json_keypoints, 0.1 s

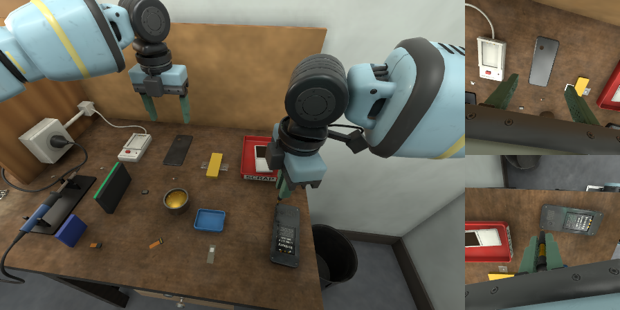R 485 -57 79, 0 1 -100, -97 -26 -1, 12. L 641 226 117, 0 -1 -100, 1 -100 1, 76. Base. Head 8 45. Camera 236 11 410, 70 10 -71, 14 -99 0
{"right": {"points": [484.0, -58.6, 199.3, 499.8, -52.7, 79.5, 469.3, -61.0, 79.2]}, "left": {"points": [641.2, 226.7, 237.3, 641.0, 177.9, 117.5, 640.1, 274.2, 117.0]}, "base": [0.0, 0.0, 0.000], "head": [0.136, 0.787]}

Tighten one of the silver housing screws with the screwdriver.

{"right": {"points": [483.6, -58.9, 198.9, 493.6, -58.7, 78.9, 473.7, -57.2, 78.9]}, "left": {"points": [641.8, 226.5, 237.0, 641.6, 177.7, 117.3, 640.8, 274.0, 116.8]}, "base": [-0.1, 0.0, 0.000]}
